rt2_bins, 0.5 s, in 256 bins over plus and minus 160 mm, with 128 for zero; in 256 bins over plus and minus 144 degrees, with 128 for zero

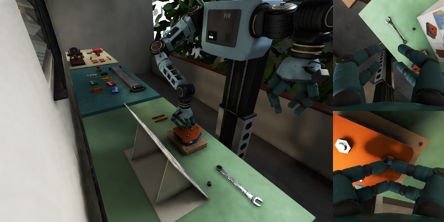R 308 5 62, 3 -2 -100, 38 -93 3, 8, tips 19 -11 109, 19 13 109, -19 5 107, -19 -5 107. L 261 430 382, 0 0 -100, 79 -61 0, 30, tips 19 23 131, 19 -23 131, -19 -23 131, -19 23 131. Base. Camera 746 645 620, -41 -76 -50, -88 48 -2

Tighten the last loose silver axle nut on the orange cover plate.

0 133 143 128 128 128 76 255 128 128 128 128 128 128 128 128 128 128 128 128 128 128 128 128 128 128 187 128 128 128 128 128 128 128 128 128 128 128 128 128 128 128
